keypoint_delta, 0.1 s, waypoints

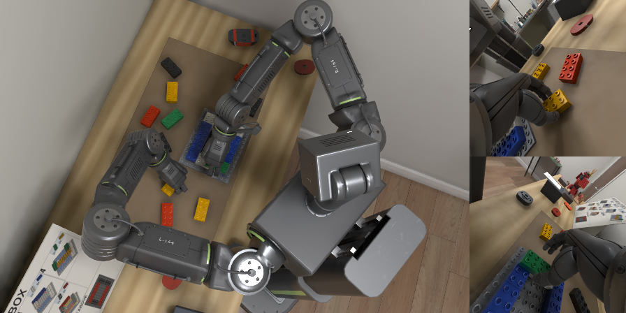R 75 1271 345, 0 100 0, -40 0 -92, 47, tips 14 8 105, 23 68 105, 8 68 105, -8 35 50, -18 33 45. L -52 1318 289, 0 100 0, -79 0 61, 27, tips 13 -19 104, 20 -58 105, 5 -58 105, -8 -35 47, -18 -35 43. Base. Camera 1346, 9 96 27, 100 -10 0

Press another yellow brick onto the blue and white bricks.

R465489560520500494481500507t500498500i499503500m498503500r500498504l500499502 L500486501512499490490499508t501485496i499509498m500509497r500500500l500501500 B500500500
